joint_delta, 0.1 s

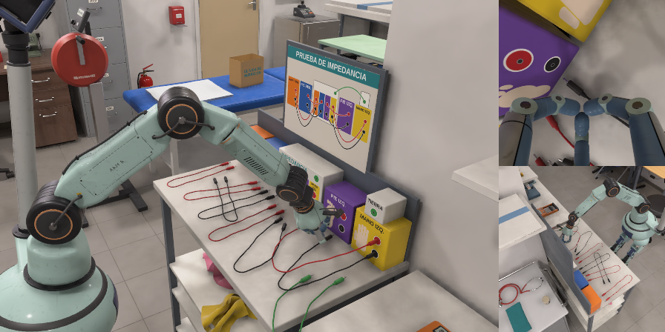R joints 18 39 87 -139 -22 -60, 649 -157 897, 51 6 -86, -85 -12 -51, 6, tips 0 -11 133, 9 6 133, -10 6 133. Torso joints 258. Camera -59 -963 1677, 44 77 -47, 87 -49 1

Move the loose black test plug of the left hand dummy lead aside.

R498513494540513465511t500494500i505503500m494503500
